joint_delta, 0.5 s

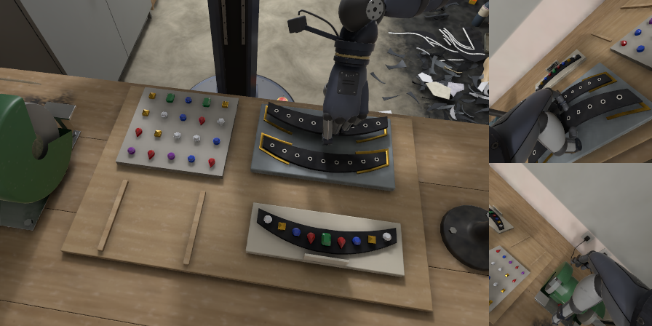R joints 121 65 -74 112 -89 100 -133, 451 -292 343, 0 0 -100, 100 0 0, 96, tips 15 -12 123, 21 106 124, 4 106 125, -13 107 122, -28 104 102. L joints 81 61 -88 130 49 -70 66, 476 193 38, 0 0 -100, -99 16 0, 21, tips 17 -22 106, 17 -70 107, 6 -45 62, -10 -43 56, -22 -41 51. Torso joints 574. Camera 863 32 585, -50 0 -87, 0 100 0

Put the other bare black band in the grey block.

L483499493500472509510485t501486495i502514494m500500501r500500500l501501501
